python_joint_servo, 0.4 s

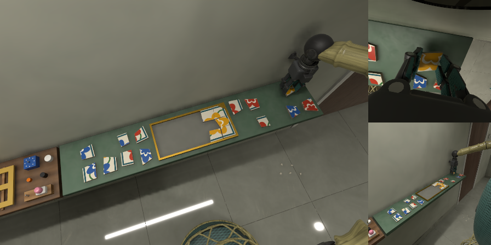R joints 160 60 8 105 115 70 -148, 637 -561 50, 0 0 -100, -24 -97 0, 43. Torso joints 506. Base. Camera 320 42 856, 39 -13 -91, -39 -92 -4
arm.servo_j([2.801, 1.048, 0.133, 1.836, 2.006, 1.222, -2.584])
arm.gripper.move(0.043)
torso.move(0.506)
base.move(0.000, 0.000, 0.000)

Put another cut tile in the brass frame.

arm.servo_j([2.767, 0.887, 0.168, 1.957, 2.107, 1.113, -2.038])
arm.gripper.move(0.038)
